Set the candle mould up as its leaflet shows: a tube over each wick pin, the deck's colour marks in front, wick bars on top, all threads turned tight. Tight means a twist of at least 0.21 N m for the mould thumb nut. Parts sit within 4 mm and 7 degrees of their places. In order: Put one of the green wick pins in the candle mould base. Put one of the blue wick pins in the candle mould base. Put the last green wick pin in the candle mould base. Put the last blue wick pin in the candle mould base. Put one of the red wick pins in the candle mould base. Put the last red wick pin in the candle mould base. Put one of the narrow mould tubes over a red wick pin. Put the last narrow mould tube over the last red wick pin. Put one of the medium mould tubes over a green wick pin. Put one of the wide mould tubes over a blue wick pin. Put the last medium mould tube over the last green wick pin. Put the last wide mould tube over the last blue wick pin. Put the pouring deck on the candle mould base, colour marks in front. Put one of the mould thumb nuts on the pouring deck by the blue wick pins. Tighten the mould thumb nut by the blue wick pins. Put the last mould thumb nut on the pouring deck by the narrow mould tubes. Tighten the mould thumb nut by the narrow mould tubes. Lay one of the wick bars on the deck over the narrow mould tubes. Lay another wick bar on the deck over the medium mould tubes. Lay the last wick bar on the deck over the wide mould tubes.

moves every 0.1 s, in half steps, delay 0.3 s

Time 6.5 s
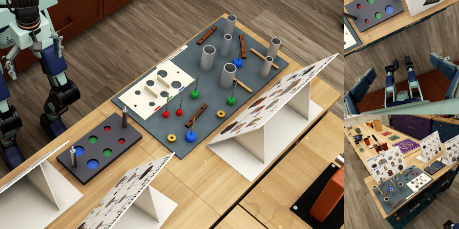C554 R429824520500600501423500436138e405727599

hold
B501501500
B504505500
B508510500
B511515500
B515519500
B518523500
B521527500
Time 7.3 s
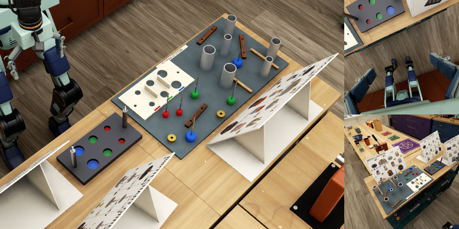C554 R433824520500600501423500436138e410727599

B523530500
B525532500
B527534500
B528536500
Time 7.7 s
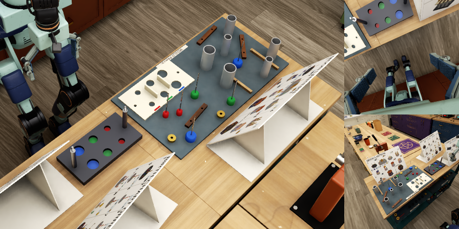C554 R446824521500600501423500436138e424727600

B528536500
B528536500
B528536500
B527535500
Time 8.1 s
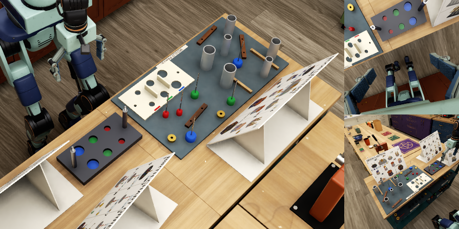C554 R466824521500600501423500436138e444727600

B526533500
B524530500
B522528500
B518524500
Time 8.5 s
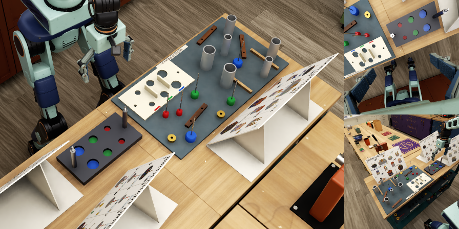C554 R486824522500600501423500436138e464727600

B516520500
B512515500
B508511500
B505507500
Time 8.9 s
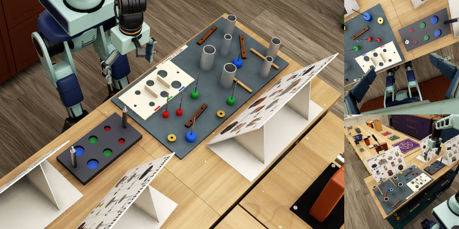C554 R500824522500600501423500436138e477727601

hold
hold
hold
hold
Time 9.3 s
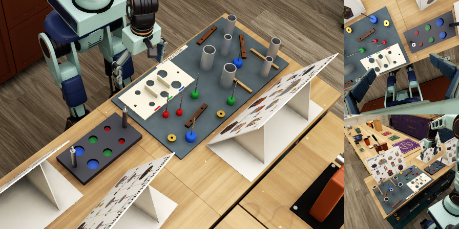C554 R506824522500600501423500436138e482727601

hold
hold
hold
R516506508
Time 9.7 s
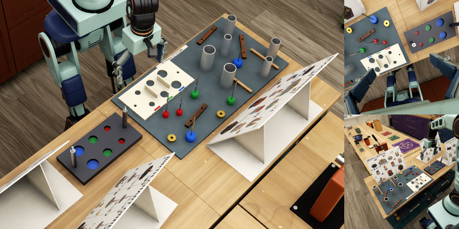C554 R506824522500600501423500436138e481727601

R535512519500502500460
R555520530500504500460
R569526538500506500460
R577528540500506500460
R581528542500506500460
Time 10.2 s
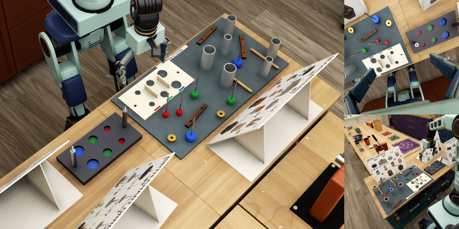C554 R511826525500600501422500437136e483727602

R581530544500504498460
R579530544500504498460
R581528544500506498460
R581528542500506498460
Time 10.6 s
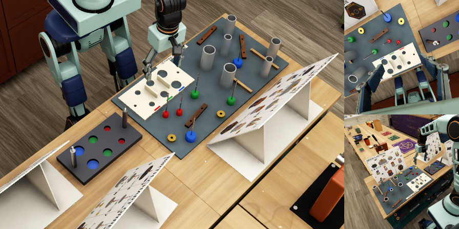C554 R527832534499600501419500441085e489728603

R575526540500504498471
R565524536500504500500
R551520529500504500500
R537512519
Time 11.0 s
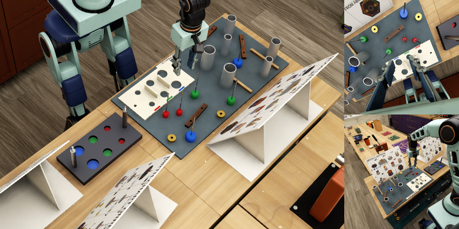C554 R545838543500600500417500444027e496731604

R518506509
R506502504500500498500
hold
hold
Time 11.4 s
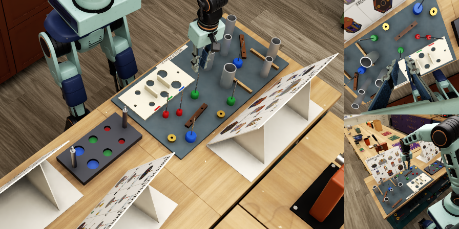C554 R555842548499600500416499446019e501733605

R496518496
R494540494
R496556498e526516493
R500560500
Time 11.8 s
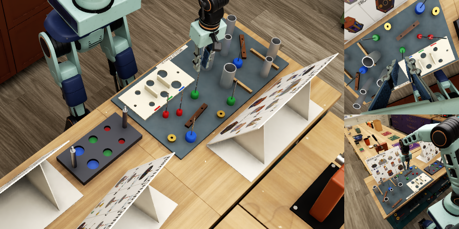C554 R555842549500600500416500446019e501733604

R500554500500500500500
R500540498
R500524500
R500512502
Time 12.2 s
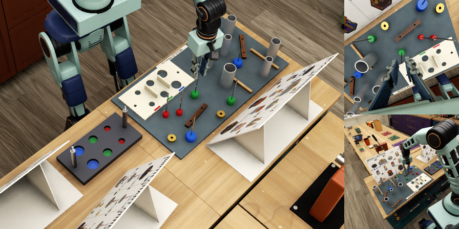C554 R554854548500600500416500446019e507737602

R500506500
hold
hold
R498500500500500500481
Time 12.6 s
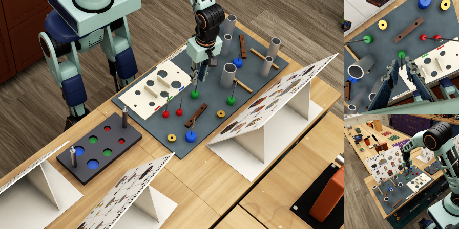C554 R554859548500600500416500446019e508738601

hold
R500500500
hold
hold
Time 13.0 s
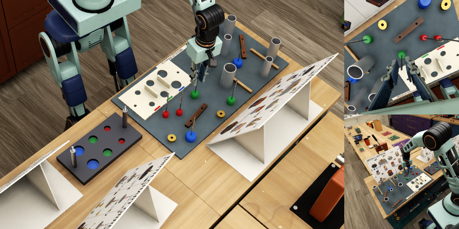C554 R554859548500600500416500446014e508738601

hold
R500496500
R500478500
R500458500
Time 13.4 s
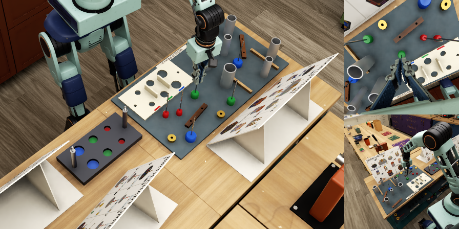C554 R554859548500600500416500446003e508738601

R500452500
R500456500
R500474500
hold
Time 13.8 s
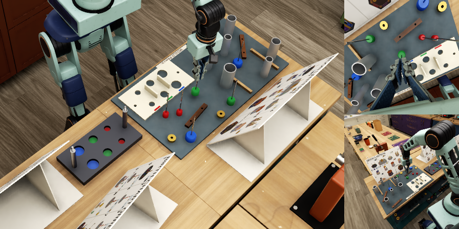C554 R554852548500600500416500446003e505736603

hold
hold
hold
R492480494
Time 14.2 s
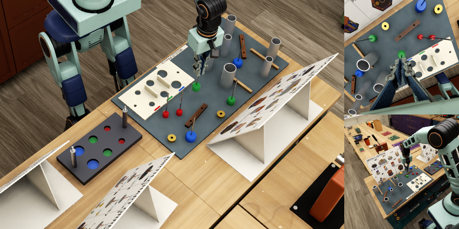C554 R554849548500600500416500446003e504735604

R484458486
R473436477
R467422469
R463416465
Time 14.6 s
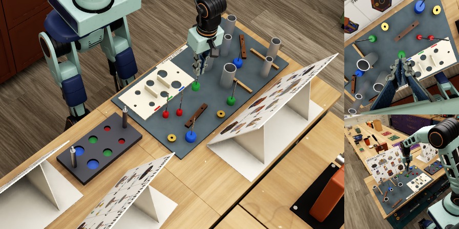C554 R553844547500600500416500446003e501733604

R457418461
R445434452
R436452442
R430472436
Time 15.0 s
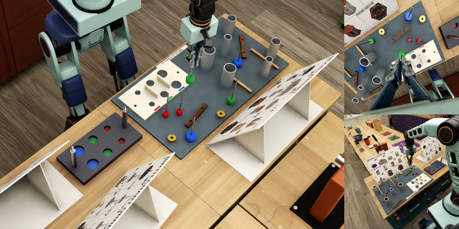C554 R544827539500600500416500446003e493730604

R426488432
R422502430
R422508430498500502500e503510472
R422512432e505512468
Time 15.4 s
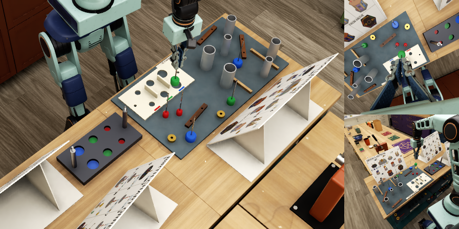C554 R530819526500600501416501446003e489729600

R426514434e501512462
R426520432e501516456
R424528432
R432540438
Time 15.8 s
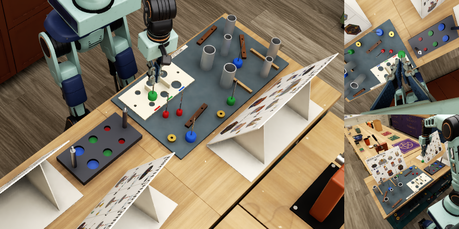C554 R513822511500600501416500446003e490732592

R438554444
R443568450
R449574455
R453574459
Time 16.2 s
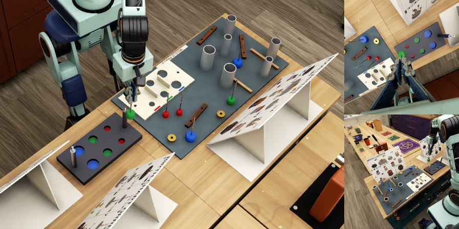C554 R498830497500600501416500446003e490737580

R457568463
R467554471
R479536479
R488518490
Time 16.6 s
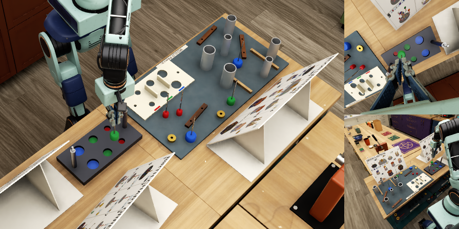C554 R487846488500600501416500446003e489745568

R496506498498500500500
hold
hold
R502516500
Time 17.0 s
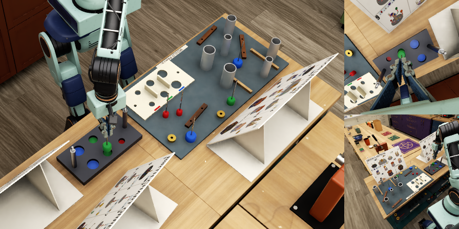C554 R484851485500600500416500446003e488747565

R504530500
R504530500
R502522498
R500518500
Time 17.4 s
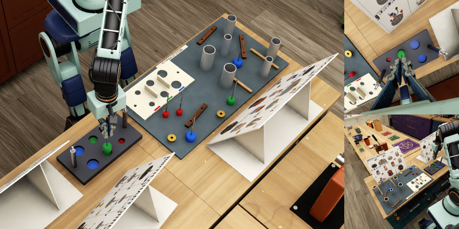C554 R485854485500600500416500446003e489748564

R500516500
hold
hold
R498502500500500500510
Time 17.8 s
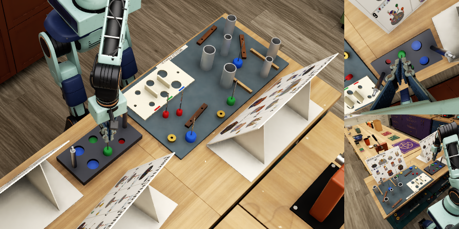C554 R485859485500600500416500446003e489750563

R498502500500500500508
R500500500
hold
R500496500
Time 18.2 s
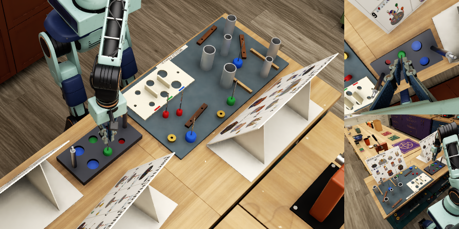C554 R485859485500600500416499446014e489750563

R500478500
R500454500500500500505e502488516
R504432500
R514424504
R532438509
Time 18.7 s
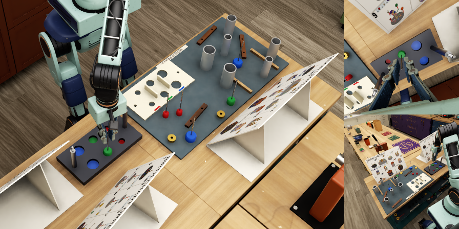C554 R485856485500600500416499446014e489748565

R556460516
R579482522
R595494527
R599500529
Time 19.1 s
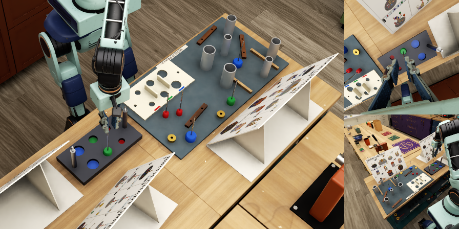C554 R490841486500600499416499446019e490744570

R599502529
R601502529502500500500
R603502529
R601504527e544516513
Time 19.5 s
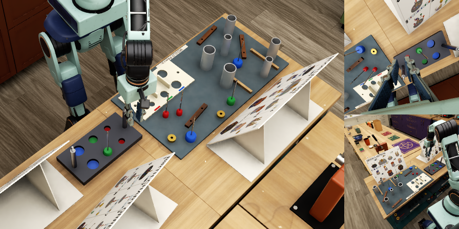C554 R510840492499600499416499446019e497744575

R597504529
R593504527
R585506524
R567508520502500498500
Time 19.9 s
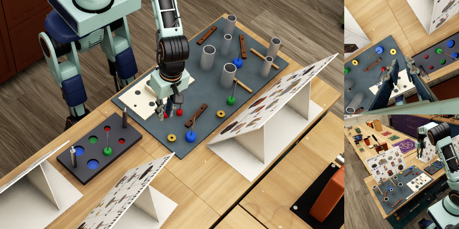C554 R532840498499600500416499446019e506747578

R550508515
R526504507
hold
hold
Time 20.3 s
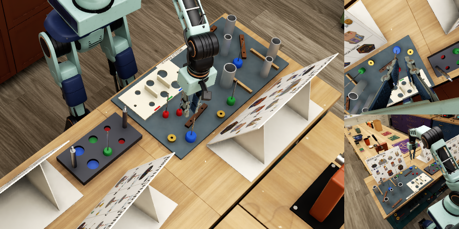C554 R549842503499600501416499446019e512751579

hold
hold
R500518500
R502538500
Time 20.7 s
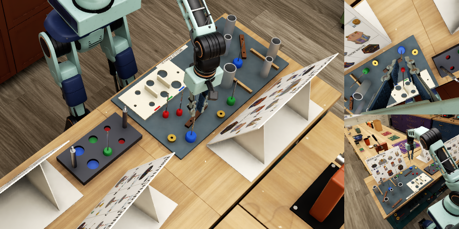C554 R551842504499600501416500446019e513751579

R502556500
R500560500
R500552500
R500538500
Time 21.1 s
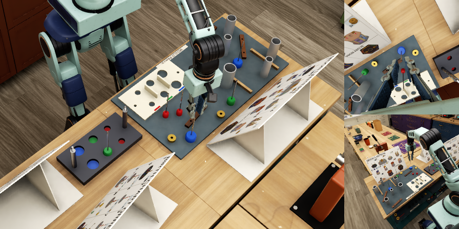C554 R551847504500600501416500446019e514753578

R500524500
R500512500
R500506500
hold
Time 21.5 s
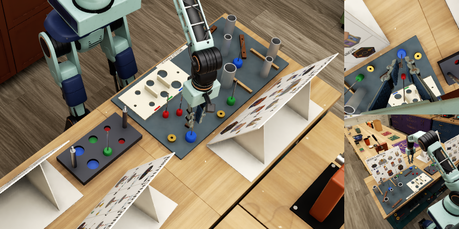C554 R551858504499600501416500446019e515756576

hold
R500498500500500500481
hold
hold
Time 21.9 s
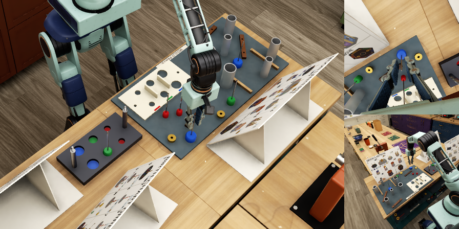C554 R551859504499600501416500446019e516756576

hold
hold
hold
R500496500
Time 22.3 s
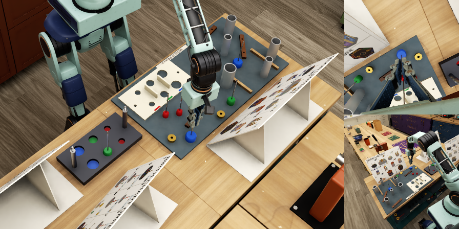C554 R551859504499600501416500446003e516756576

R500478500
R500458500
R500452500
R500458500e498490512
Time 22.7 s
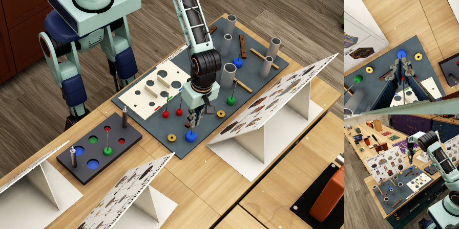C554 R551857504499600501416500446002e515756576

R500474500
hold
hold
hold
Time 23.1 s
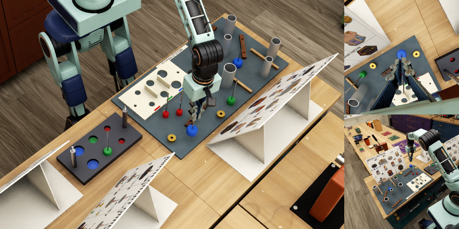C554 R551848504500600501416500446002e514753578

hold
R480490493
R458480485
R437470474
R425464470
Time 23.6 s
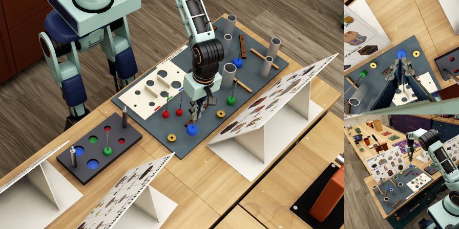C554 R550848503499600501416500446002e514753578

R417460466
R411458465
R413460466
R411458463
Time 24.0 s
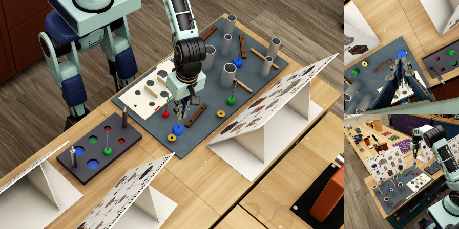C554 R534840497500600501416500446002e506748576

R413458466
R411458465
R413460466498500500500
R411464465e471500481
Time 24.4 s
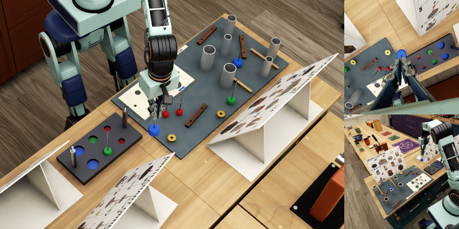C554 R514831489500600501416501446002e497745573

R409472463
R411486465
R421514468
R435544474
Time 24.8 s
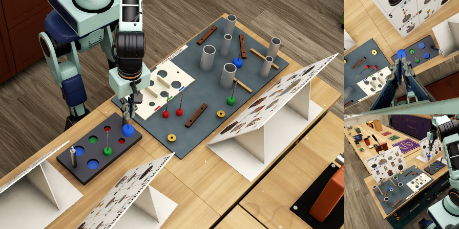C554 R495823482500600500416501446002e490745568

R449574479
R462588485
R472590489
R478584491
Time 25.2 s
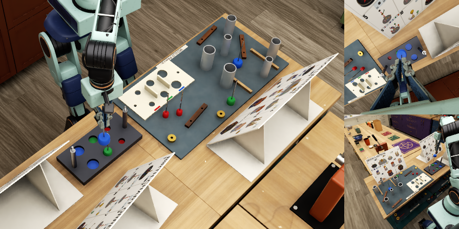C554 R480832476500600501416501446002e484749561

R482566493
R488546496
R494524500
hold
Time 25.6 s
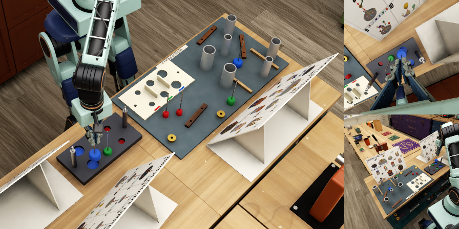C554 R475850473500600501416501446002e484754556

hold
hold
R500512500
R500522500
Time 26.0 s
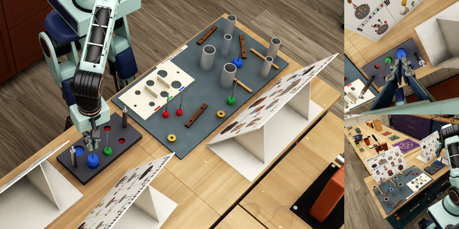C554 R474853473500600500416500446002e483755555

R500522498
R500518498
R500514500e510508498
R500514502e510506500
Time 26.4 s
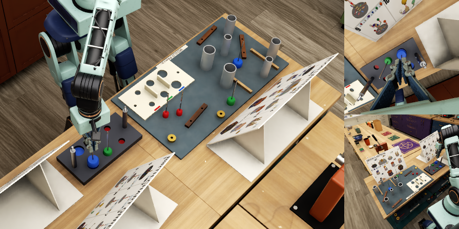C554 R474856473500600500416500446002e484756554

R500508500498500502500e504502500
hold
R500502500500500500500
hold
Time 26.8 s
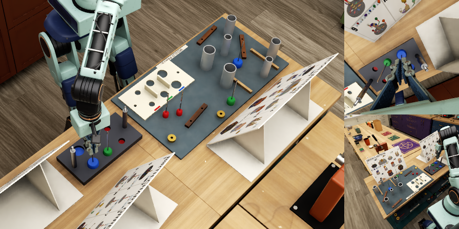C554 R474859473500600500416500446002e485757554

R500502500500500500510
R500502500500500500508
hold
hold
